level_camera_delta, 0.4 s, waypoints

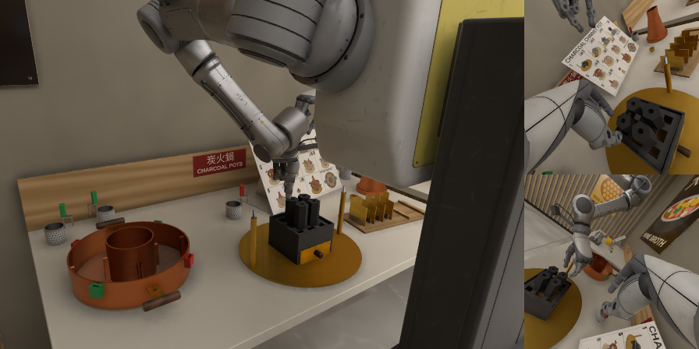R 143 253 1142, -24 96 -16, -81 -29 -52, 10, tips 15 32 134, 16 69 136, 7 47 80, -11 44 71. L 85 390 952, 3 100 -1, 6 -2 -100, 21, tips 14 -24 134, 16 -75 136, 7 -48 68, -11 -47 61. Base. Camera 577, 1 34 94, 100 -3 0

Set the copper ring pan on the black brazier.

R383561444512469486499t500501500i500500500m500500499r500499500 L384473431500527501502t500501500i500498500m500501508r500503511 B500500500
